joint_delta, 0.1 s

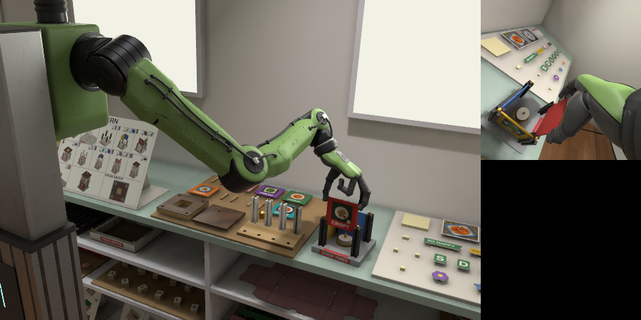R joints 22 41 80 -102 70, 461 -553 172, -14 -1 -99, 3 -100 1, 79, tips 15 -1 124, 24 90 125, 6 96 125, -10 42 59. Torso joints 741. Base. Camera -599 -850 685, 81 47 -35, 51 -86 1

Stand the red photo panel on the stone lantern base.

R482495497528521485t500506501i500500500m500494500r500499501 B500500500
